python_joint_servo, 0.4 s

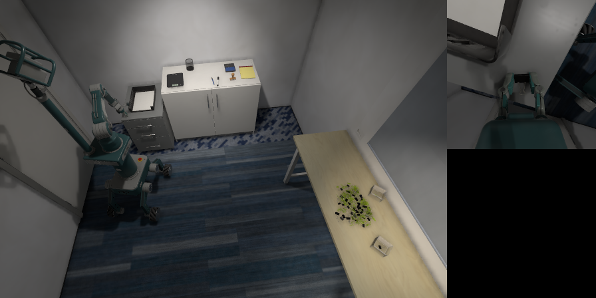R joints -23 69 84 -37 29 110, 562 170 614, 17 -25 -95, -81 -58 1, 25. Base. Camera -947 -1029 2236, 58 8 -81, 11 -99 -2
arm.servo_j([-0.407, 1.200, 1.458, -0.645, 0.511, 1.926])
arm.gripper.move(0.025)
base.move(0.000, 0.000, 0.000)

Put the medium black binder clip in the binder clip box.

arm.servo_j([-0.410, 1.194, 1.458, -0.640, 0.520, 1.922])
arm.gripper.move(0.000)
